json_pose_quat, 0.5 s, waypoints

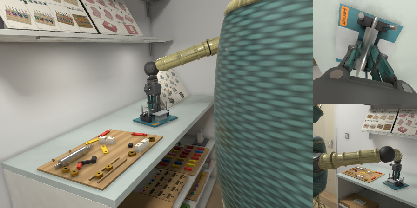R 837 -248 75, 0 1 -100, 100 8 0, 29. Base. Camera -102 480 395, 76 -60 -24, -63 -77 -7
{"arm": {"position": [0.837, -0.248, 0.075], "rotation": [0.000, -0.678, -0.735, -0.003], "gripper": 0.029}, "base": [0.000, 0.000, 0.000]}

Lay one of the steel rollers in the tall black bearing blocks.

{"arm": {"position": [0.836, -0.248, 0.076], "gripper": 0.045}}
